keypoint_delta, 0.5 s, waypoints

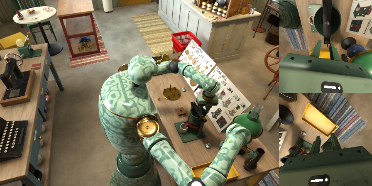R 380 899 450, -1 100 0, -41 0 -91, 34. L 355 905 759, 0 100 0, 100 0 2, 28. Base. Camera 1174, -3 69 72, 100 4 0

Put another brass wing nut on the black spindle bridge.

R500500500 L432460584505498520496499526 B500500500
